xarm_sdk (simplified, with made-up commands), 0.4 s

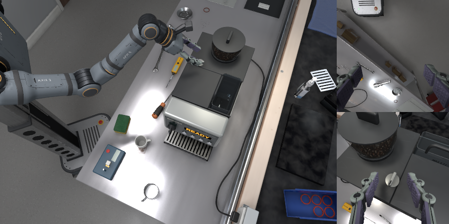R 755 -240 404, 70 -26 -67, -35 -94 0, 54. L 402 338 498, 0 0 -100, 0 100 0, 106. Camera 470 -721 1113, 12 38 -92, 93 -36 -2
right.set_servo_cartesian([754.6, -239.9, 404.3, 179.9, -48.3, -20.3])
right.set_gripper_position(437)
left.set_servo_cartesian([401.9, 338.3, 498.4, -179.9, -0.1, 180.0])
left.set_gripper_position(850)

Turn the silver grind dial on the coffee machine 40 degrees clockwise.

right.set_servo_cartesian([767.8, -244.9, 375.8, 180.0, -48.7, -16.3])
right.set_gripper_position(399)
left.set_servo_cartesian([402.1, 338.1, 498.5, -180.0, 0.0, 180.0])
